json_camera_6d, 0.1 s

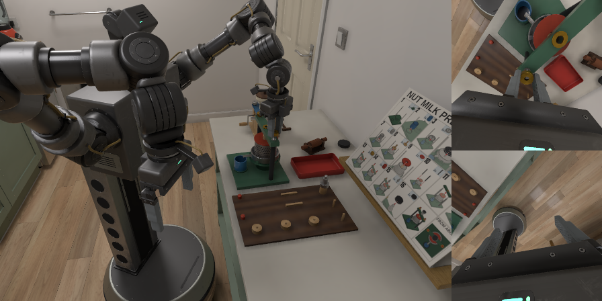R -103 104 602, 2 83 56, -37 53 -76, 110. L 168 -64 1044, 2 83 56, 76 -38 52, 25. Base. Camera 768, -2 -83 -56
{"right": {"position": [-0.103, 0.104, 0.602], "rotation": [0.931, 0.192, -0.311, -0.365, 0.531, -0.765], "gripper": 0.110}, "left": {"position": [0.168, -0.064, 1.044], "rotation": [-0.645, -0.418, 0.640, 0.764, -0.376, 0.524], "gripper": 0.025}, "base": [0.000, 0.000, 0.000]}

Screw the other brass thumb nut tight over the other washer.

{"right": {"position": [-0.103, 0.104, 0.602], "rotation": [0.931, 0.192, -0.311, -0.365, 0.531, -0.765], "gripper": 0.110}, "left": {"position": [0.168, -0.059, 1.048], "rotation": [-0.644, -0.417, 0.641, 0.764, -0.376, 0.524], "gripper": 0.000}, "base": [0.000, 0.000, 0.000]}
